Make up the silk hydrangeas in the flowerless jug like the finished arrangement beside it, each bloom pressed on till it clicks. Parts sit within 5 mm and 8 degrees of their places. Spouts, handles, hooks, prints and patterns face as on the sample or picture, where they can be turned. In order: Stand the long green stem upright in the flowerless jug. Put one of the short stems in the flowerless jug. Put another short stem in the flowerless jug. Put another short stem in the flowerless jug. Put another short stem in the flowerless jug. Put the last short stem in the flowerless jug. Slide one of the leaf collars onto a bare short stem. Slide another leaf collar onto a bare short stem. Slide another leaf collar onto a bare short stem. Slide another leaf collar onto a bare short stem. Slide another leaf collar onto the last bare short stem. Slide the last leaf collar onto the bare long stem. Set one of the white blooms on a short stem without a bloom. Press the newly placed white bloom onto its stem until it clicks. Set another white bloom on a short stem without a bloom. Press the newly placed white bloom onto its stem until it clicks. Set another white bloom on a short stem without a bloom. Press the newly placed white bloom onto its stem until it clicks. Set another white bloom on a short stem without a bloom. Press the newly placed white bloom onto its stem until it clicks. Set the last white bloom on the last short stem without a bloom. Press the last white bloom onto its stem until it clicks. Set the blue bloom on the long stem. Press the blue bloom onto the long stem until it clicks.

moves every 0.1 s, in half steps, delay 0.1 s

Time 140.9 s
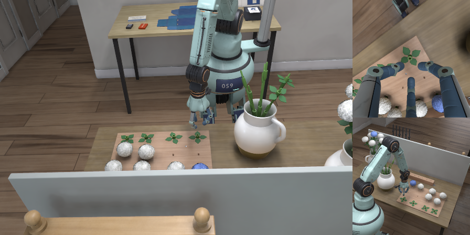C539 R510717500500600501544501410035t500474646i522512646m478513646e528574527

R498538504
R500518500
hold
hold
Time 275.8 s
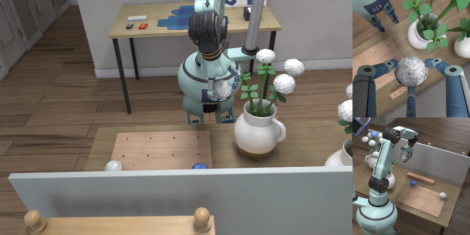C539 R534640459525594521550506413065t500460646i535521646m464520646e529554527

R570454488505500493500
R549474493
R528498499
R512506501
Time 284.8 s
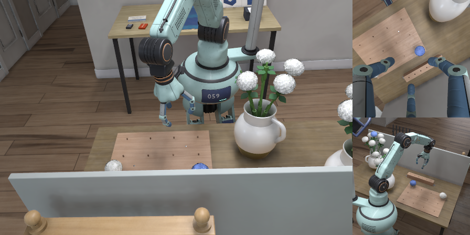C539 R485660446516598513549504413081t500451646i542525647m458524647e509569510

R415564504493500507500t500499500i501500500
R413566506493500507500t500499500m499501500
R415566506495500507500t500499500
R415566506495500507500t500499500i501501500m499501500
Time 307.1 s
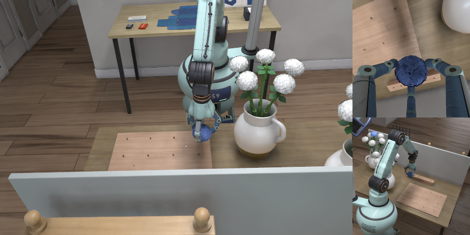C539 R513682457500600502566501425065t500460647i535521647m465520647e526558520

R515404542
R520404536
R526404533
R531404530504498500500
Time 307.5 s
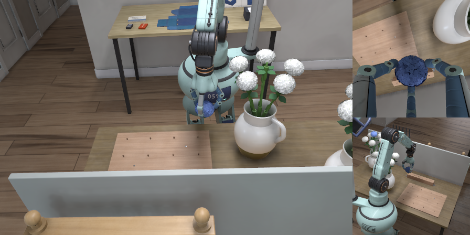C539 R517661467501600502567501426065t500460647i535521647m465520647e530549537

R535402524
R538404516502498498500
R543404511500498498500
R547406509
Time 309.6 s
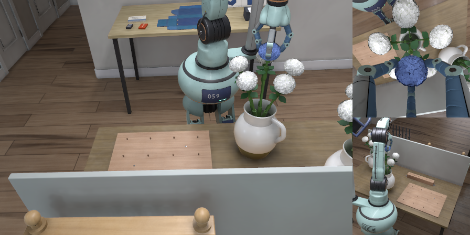C539 R569617475500600501566501425065t500460647i535520647m465520647e536544554

R503502508
R503504510498500500500
R503504510
R503504510498500500500
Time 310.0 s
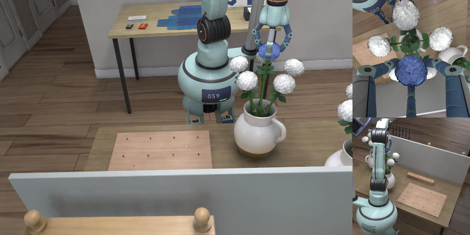C539 R570618477500600500566500425065t500460647i535520647m465520647e536544556

R503504510
R503504512498500500500
R501504510
R501504508
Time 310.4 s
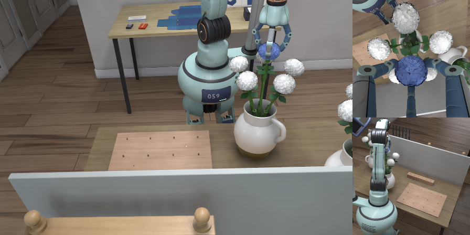C539 R570619479500600498566499425065t500460647i535520647m465520647e534544558

R501506506
R502510504
R500510502
R500510500
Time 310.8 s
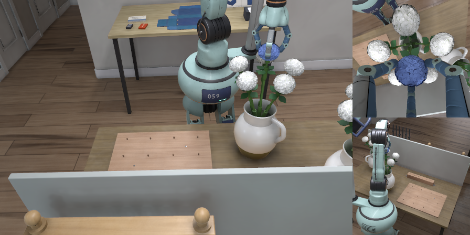C539 R571621480500600498566499425065t500460647i535520647m465520647e534544559

R500512500498500500500
R500510500
R500506500
R500504500
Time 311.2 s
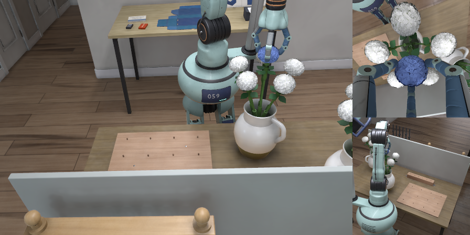C539 R571623480500600497566498425065t500460647i535520647m465520647e534544559

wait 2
R500500500t500505499i493496498m506496498
Rt500502500i498499500m502499500
Rt500499500i501501500m499501500
Rt500497500i503502500m497502500
Rt500495500i504502500m496503500
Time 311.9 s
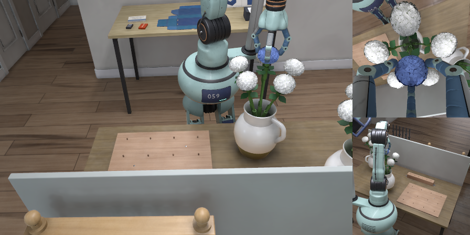C539 R571623480500600497566498425069t500458647i537521647m464521647e534544559

Rt500493500i506503500m494503500
Rt500495500i504502500m496502500
hold
Rt500501500i499500500m501500500
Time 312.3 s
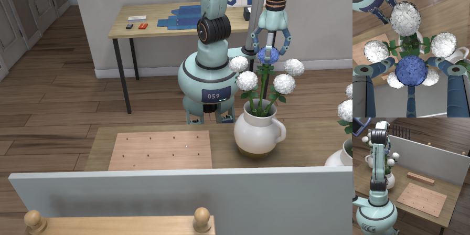C539 R571623480500600497566498425080t500452647i542524647m459524647e534544559

R500494500m501499500
R500490500t500506500i495497500m505497500
R500492500t500512500i490494500m510494500
Rt500504499i495497499m505497499
Rt500517496i479488494m521488494
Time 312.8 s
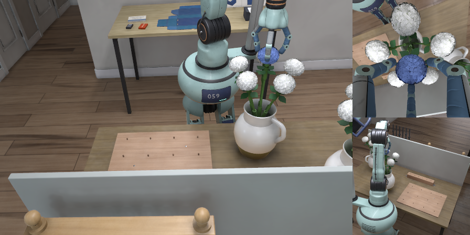C539 R571622480500600497566498425065t500460647i536521647m465520647e534544559

Rt500503499i496498499m504498499
Rt500518496i479488493m521488493
Rt500531488i464479481m536479481
Rt500538482i456475471m544475471
R500502500t500536483i458476473m542476473
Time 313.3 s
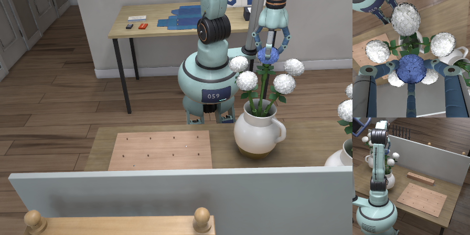C539 R571621480500600497566498425055t500465646i531518646m469518646e534544559

R500508500t500532486i462478477m538478477
R500514500t500529488i464479480m536479480
R500520500t500527490i466479482m534479482
R500526500t500526490i467480483m533480482
R500532498m533480483
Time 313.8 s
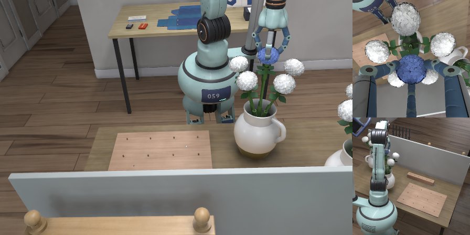C539 R571622480500600497566497425056t500465645i531519646m469519646e534543559

R500536498
R500536498t500528489i466479482m535479482
Rt500530488i463477480m537478479
R502526498t500532487i461476478m540476477
R502516498t500532486i461476477m540476476
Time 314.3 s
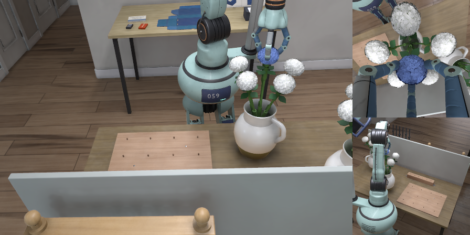C539 R570622480500600496566497425056t500465645i531519645m469519645e534544559

R500508498
R500500500t500525491i469481485m532481485
R500498500t500509498i489493497m512493497
Rt500499500i501501500m499501500
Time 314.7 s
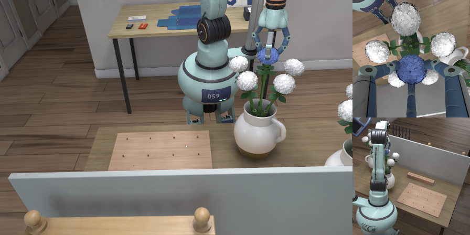C539 R571622480500600497566498425056t500465645i531519645m469519646e534544559

Rt500497500i503502500m498502500
Rt500495500i504503500m496502500
Rt500491500i507503500m493503500
Rt500492501i506502501
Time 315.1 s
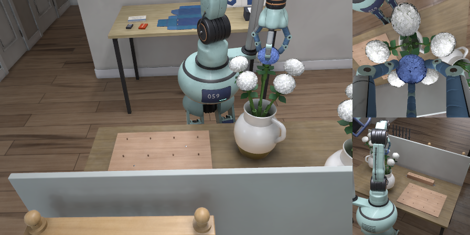C539 R571622480500600497566498425066t500459645i535522646m465521646e534544559

Rt500495501
hold
hold
hold
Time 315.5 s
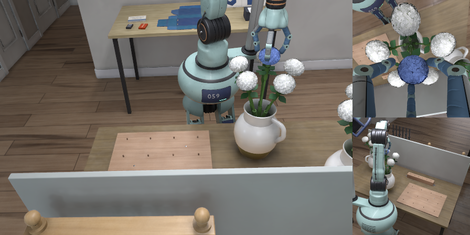C539 R571622480500600497566498425076t500454646i540523647m460523646e534544559

hold
R500490500
R500476500
R500460502
R502450502t500497500i503501500m497502500
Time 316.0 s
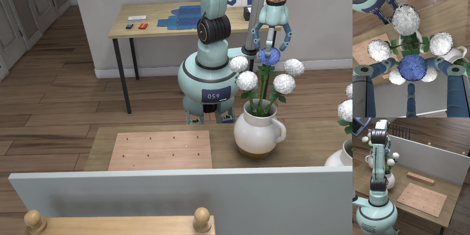C539 R571617480500600497566498425076t500454646i540523647m460523646e534543560

R502452502
R500458500t500495500i504503500m496503500
R500468500i503502500
R500474500t500495500i504503500m496502500
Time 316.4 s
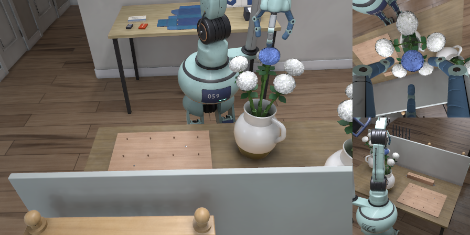C539 R571607481500600497566498425084t500450646i543525647m457525646e533543561

R500478502
R500480500t500495500i505503500m495502500
R500480500
R500480500t500496500i504502500m496502500
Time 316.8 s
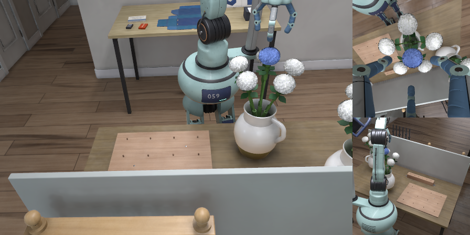C539 R571603481500600497566498425094t500445646i548528647m453527646e533543561

R500482500
R500484500
hold
hold
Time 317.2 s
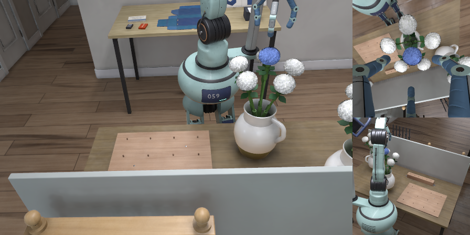C539 R571599481500600497566498425099t500442646i550529647m450528646e533543561

R500500500
hold
hold
hold
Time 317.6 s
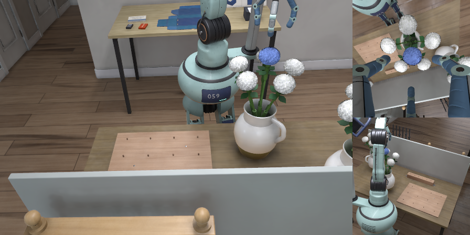C539 R571599481500600497566498425099t500442646i550529647m450528646e533543561

hold
hold
hold
hold
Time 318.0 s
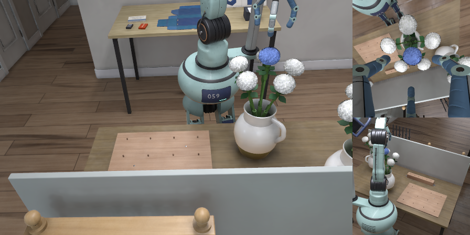C539 R571599481500600497566498425099t500442646i550529647m450528646e533543560

done
